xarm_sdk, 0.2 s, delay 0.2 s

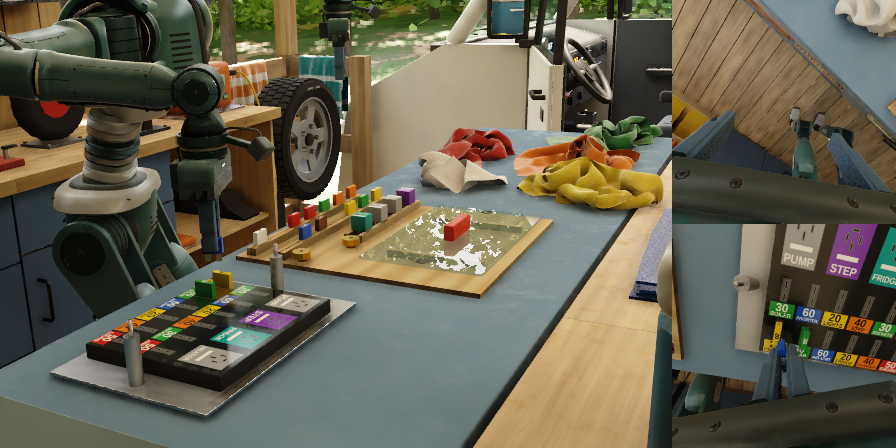R 252 -524 98, 0 0 -100, -5 -100 0, 8. L 411 325 234, 0 0 -100, 0 -100 0, 110. Base. Camera 468 -1590 435, -4 96 -29, 100 3 -3
right.set_servo_cartesian([251.5, -524.3, 97.6, -179.7, -0.1, -2.9])
right.set_gripper_position(59)
left.set_servo_cartesian([411.1, 325.4, 233.7, 180.0, 0.0, 0.0])
left.set_gripper_position(850)
base.move(0.0, 0.0, 0.0)

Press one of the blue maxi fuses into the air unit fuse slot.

right.set_servo_cartesian([230.3, -574.1, 83.0, -179.9, 0.0, -19.5])
right.set_gripper_position(0)
left.set_servo_cartesian([411.2, 325.4, 233.8, 180.0, 0.0, 0.0])
base.move(-0.2, -0.2, 0.0)
